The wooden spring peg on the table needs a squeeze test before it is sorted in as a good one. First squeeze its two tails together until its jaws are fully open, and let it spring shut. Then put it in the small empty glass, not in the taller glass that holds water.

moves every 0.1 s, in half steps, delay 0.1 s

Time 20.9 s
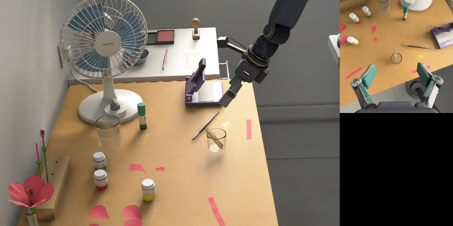C531 R525684579449584519535500594096e590572580

hold
hold
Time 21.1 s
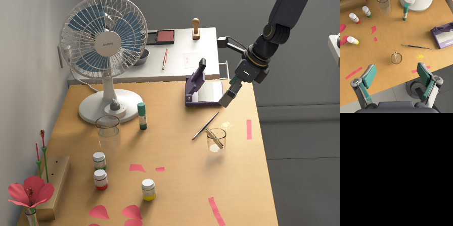C531 R525684579449584519535500594096e590572580

done
